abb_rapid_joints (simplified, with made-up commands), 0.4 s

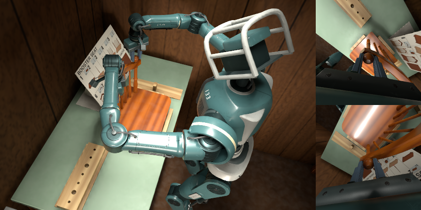R joints 91 30 -80 79 -92 100 -103, 538 -158 322, 1 0 -100, 47 88 0, 29. L joints 90 28 -79 89 -90 101 103, 493 107 323, 0 0 -100, 67 -74 0, 29. Torso joints 453. Base. Camera 35 763 1302, 22 -57 -79, -89 -44 7
T_ROB_R: MoveAbsJ [90.8,30.2,-79.7,79.3,-91.8,100.4,-103.2], v10, fine, tool0;
T_ROB_R: g_MoveTo 28.8;
T_ROB_L: MoveAbsJ [90.1,27.7,-78.8,88.8,-89.8,101.1,103.5], v10, fine, tool0;
T_ROB_L: g_MoveTo 28.8;
Set_torso [452.6];
Set_base [0.0,0.0,0.0];

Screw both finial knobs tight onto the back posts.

T_ROB_R: MoveAbsJ [91.1,30.0,-80.4,78.8,-91.4,100.1,-48.0], v10, fine, tool0;
T_ROB_R: g_MoveTo 22.4;
T_ROB_L: MoveAbsJ [89.9,27.7,-78.7,89.0,-90.1,101.0,48.2], v10, fine, tool0;
T_ROB_L: g_MoveTo 22.5;
Set_torso [453.9];
Set_base [-0.1,0.0,0.0];
